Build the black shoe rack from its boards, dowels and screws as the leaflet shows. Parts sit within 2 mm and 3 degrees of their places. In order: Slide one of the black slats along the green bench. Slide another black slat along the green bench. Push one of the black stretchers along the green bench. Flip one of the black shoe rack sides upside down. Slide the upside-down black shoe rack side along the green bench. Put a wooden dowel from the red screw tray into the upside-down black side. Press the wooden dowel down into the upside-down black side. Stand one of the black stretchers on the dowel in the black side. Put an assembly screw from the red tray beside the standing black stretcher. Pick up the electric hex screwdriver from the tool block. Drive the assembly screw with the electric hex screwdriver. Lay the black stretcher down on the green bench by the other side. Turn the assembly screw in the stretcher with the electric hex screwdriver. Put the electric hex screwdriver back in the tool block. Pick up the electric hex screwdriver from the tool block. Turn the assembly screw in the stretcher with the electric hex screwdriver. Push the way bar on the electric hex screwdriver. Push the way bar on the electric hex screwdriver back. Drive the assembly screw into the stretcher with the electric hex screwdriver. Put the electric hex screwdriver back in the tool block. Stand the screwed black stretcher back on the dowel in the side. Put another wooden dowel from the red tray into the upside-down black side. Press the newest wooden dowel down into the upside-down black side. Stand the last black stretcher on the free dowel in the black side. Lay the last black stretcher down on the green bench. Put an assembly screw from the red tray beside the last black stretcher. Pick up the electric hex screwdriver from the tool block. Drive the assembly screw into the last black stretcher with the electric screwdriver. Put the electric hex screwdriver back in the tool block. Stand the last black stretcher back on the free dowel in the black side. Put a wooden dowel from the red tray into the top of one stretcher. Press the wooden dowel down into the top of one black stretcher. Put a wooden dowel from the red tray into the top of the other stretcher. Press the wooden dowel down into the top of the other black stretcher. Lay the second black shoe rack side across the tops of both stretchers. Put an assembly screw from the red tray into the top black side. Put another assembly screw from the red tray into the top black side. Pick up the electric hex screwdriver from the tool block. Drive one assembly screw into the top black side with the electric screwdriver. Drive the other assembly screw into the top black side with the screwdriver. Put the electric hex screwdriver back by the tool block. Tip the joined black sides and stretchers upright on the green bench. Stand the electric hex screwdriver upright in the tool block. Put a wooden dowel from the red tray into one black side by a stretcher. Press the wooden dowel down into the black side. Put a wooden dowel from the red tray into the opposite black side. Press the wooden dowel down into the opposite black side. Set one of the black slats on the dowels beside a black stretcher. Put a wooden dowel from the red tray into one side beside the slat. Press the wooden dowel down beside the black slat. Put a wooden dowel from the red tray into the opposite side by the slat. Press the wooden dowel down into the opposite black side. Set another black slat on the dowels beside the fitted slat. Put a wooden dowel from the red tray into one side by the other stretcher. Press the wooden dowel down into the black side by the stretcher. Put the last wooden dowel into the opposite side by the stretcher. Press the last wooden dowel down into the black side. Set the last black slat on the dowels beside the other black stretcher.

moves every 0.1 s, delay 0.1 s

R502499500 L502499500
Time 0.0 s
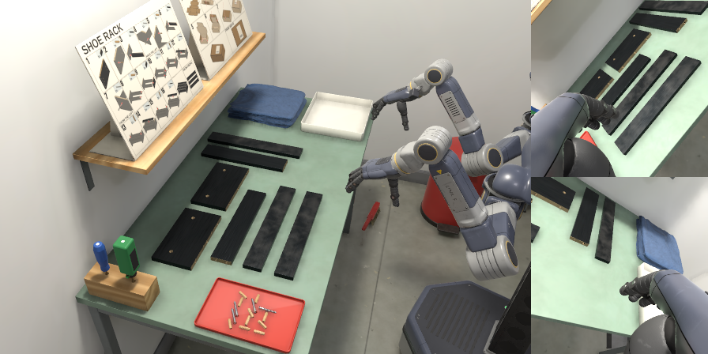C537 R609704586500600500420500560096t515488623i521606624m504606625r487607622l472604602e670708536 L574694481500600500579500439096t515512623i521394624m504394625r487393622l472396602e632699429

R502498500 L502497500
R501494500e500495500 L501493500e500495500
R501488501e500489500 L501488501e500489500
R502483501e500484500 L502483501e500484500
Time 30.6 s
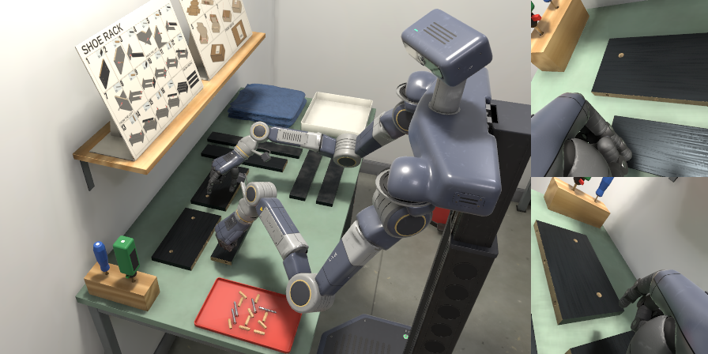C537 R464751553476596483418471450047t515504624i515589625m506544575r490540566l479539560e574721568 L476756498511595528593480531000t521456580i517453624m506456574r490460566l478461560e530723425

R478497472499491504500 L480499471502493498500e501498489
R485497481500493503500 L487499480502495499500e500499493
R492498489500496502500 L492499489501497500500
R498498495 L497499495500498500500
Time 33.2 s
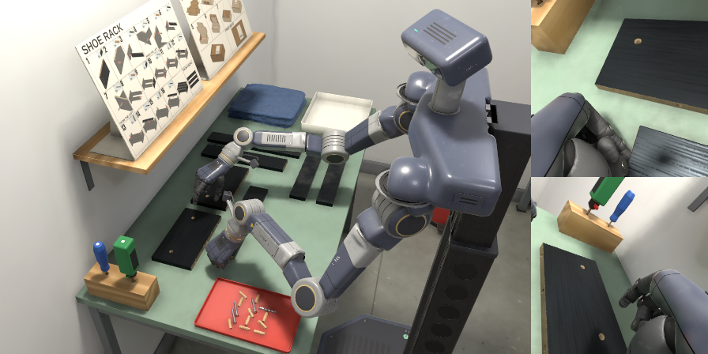C537 R454750541474594479427466441047t515504624i515589625m506544575r490540566l479539560e562714564 L470768496511594532588476540000t521456580i517453624m506456574r490460566l478461560e533725424

L512500531
L512499532
L512499532
L512499530i500501500e490492521
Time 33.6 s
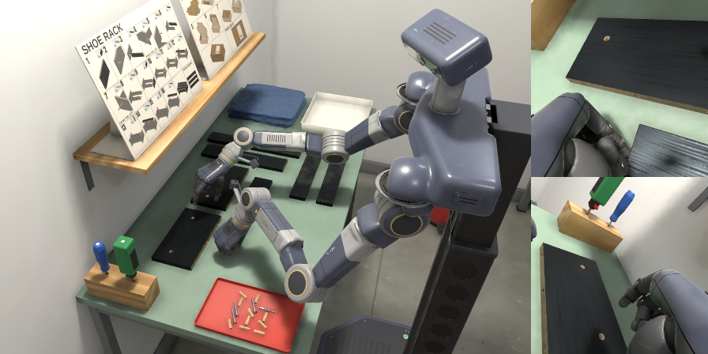C537 R454750541474594479427466441047t515504624i515589625m506544575r490540566l479539560e562714564 L475768510511594532588476540000t521456580i517451625m506456574r490460566l478461560e529724432

L510499527
L509499524i500502499
L507499518
L505499511
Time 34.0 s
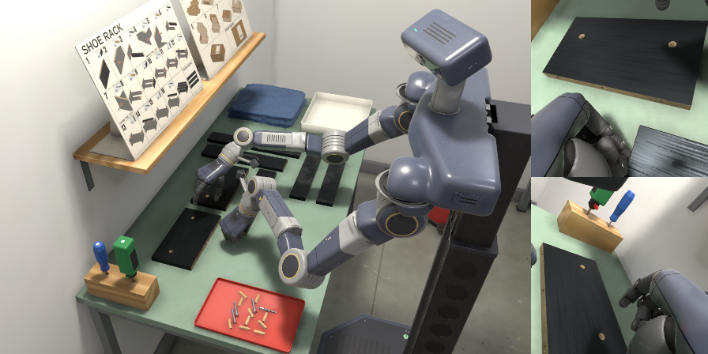C537 R454750541474594479427466441047t515504624i515589625m506544575r490540566l479539560e562714564 L479768521511594532588476540000t521456580i518454624m506456574r490460566l478461560e526721441

L503499504
hold
L500494497
L499487495500501500500
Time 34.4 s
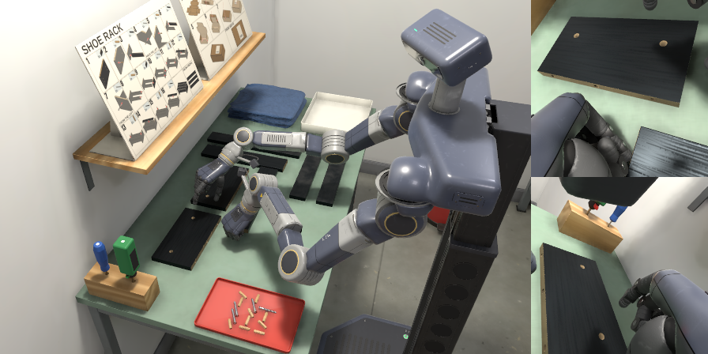C537 R454750541474594479427466441047t515504624i515589625m506544575r490540566l479539560e562714564 L480768523511594532588476540000t521456580i518455624m506456574r490460566l478461560e525720443

L496478490
L491474484500502500500
L481479476500505501500i500498501e492494481
L472488469500507501500
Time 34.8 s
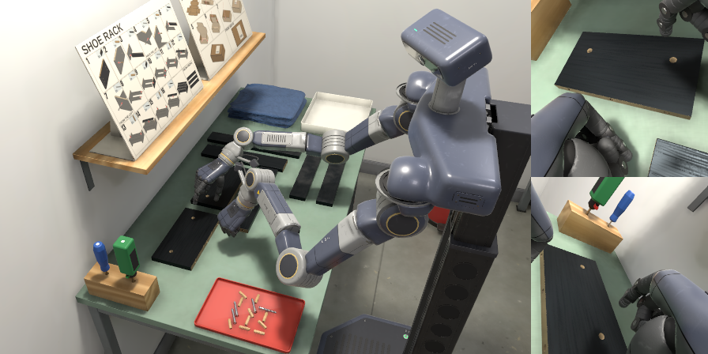C537 R454750541474594478427466441047t515504624i515589625m506544575r490540566l479539560e562714564 L477759518512594532590476538000t521456580i518455624m506456574r490460566l478461560e524719440

L467494465500508501500
L466497465500509502500i499498500
L466499466500509502500
L467499466500509502500e496493480
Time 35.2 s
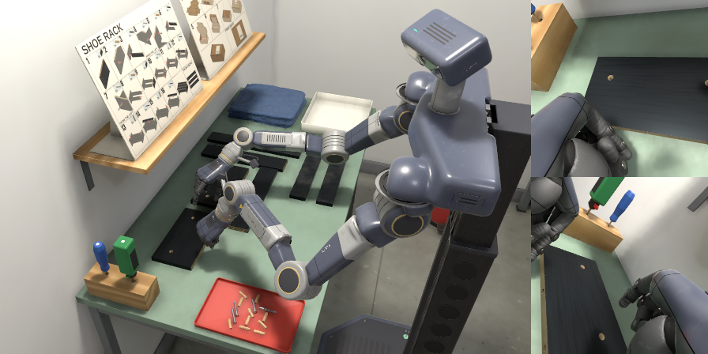C537 R454750541474594479427466441047t515504624i515589625m506544575r490540566l479539560e562714564 L462757503514594530594478526000t521456580i517454624m506456574r490460566l478461560e523718430

L467499465500508502500i500498501e494491481
L467498466500508502500i500498501e494490485
L471498470500508501500e494491489
L475498474500507501500e494491492
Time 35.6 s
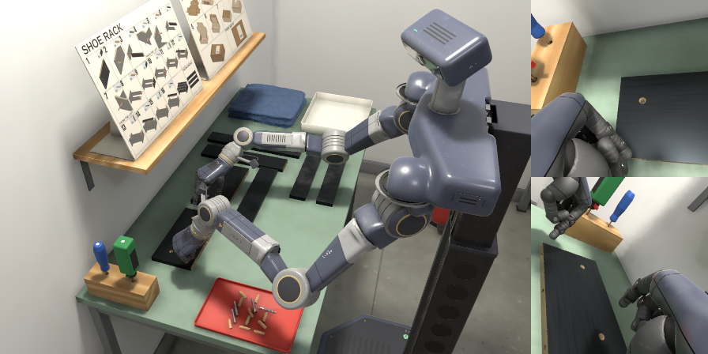C537 R454750541474594479427466441047t515504624i515589625m506544575r490540566l479539560e562714564 L447757488515595528597480513000t521456580i518453624m506456574r490460566l478461560e521715421

L482499480500505502500e496493495
L489498488500503502500
L496499494
hold
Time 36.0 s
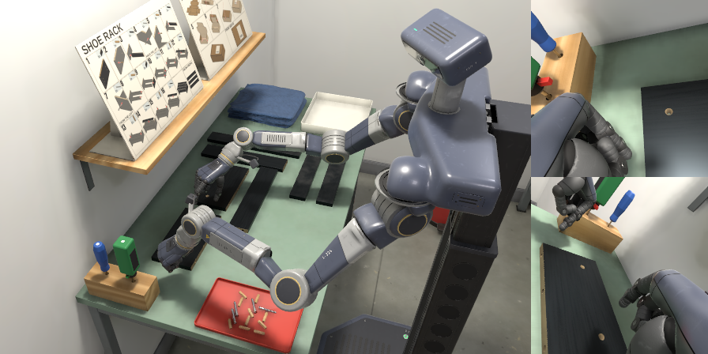C537 R454750541474594479427466441047t515504624i515589625m506544575r490540566l479539560e562714564 L440756481516595527598482507000t521456580i518452625m506456574r490460566l478461560e519712418

hold
hold
hold
R501507500 L501506501
R501515499 L501512501
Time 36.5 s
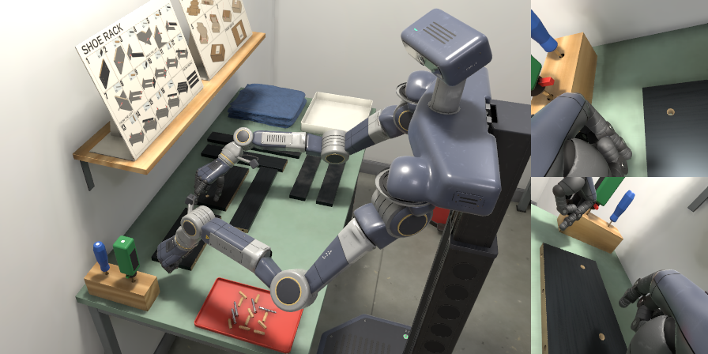C537 R454751541474594479427466441047t515504624i515589625m506544575r490540566l479539560e562714564 L440757481516595527598482507000t521456580i518452625m506456574r490460566l478461560e519712418

R502521498 L501517501
R502523498 L502520501499500500500
R502522498 L502518501
R501518497 L502515502
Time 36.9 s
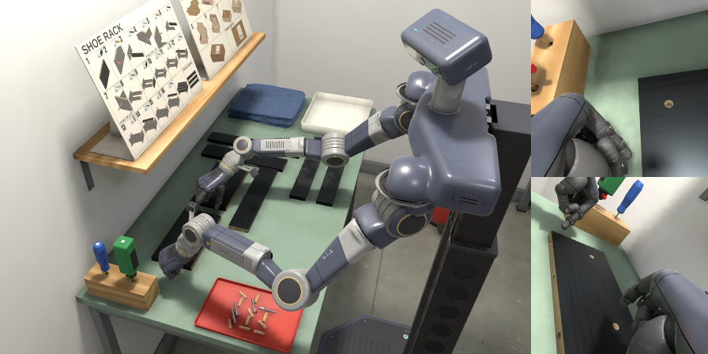C537 R454760541474594479427466441047t515504624i515589625m506544575r490540566l479539560e561715561 L440765481516595526598482507000t521456580i518452625m506456574r490460566l478461560e520714420

R500511495 L503510504
R500505494 L503505506
R500501496 L503501505
R501500497
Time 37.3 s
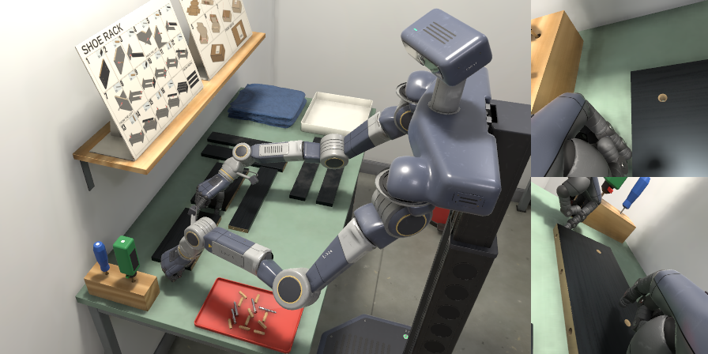C537 R454765539474594479427466441048t515504624i515589625m506544575r490540566l479539560e560715559 L440769483516595526598482507000t521456580i518452625m506456574r490460566l478461560e521715422

Rt500501500 L501499501
hold
Rt501501500 Li499500500
hold
R501500499
R501500497 L502499502
